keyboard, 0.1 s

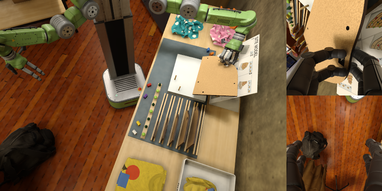R -625 806 516, 0 100 0, 96 0 -27, 126, tips 18 -74 147, 18 74 147, -18 74 147, -18 -74 147. L 485 813 583, -28 75 -61, 84 50 23, 0, tips 18 21 147, 18 13 122, -18 17 117, -18 23 146. Base. Camera 1028, 1 90 43, 100 -1 0

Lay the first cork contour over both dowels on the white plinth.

L> a14 f8 w17 i2 j5
